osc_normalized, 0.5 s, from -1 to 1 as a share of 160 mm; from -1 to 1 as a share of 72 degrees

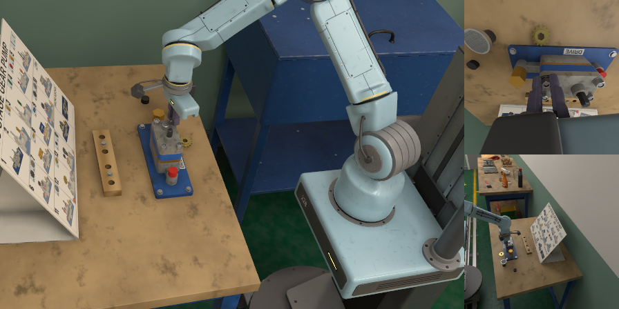R 483 -260 100, 0 1 -100, -25 97 1, 12. Camera 821 788 1071, -32 -65 -69, -94 28 17

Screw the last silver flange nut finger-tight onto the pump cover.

[-0.015, 0.016, -0.007, 0.001, 0.002, -0.306, 1.00]
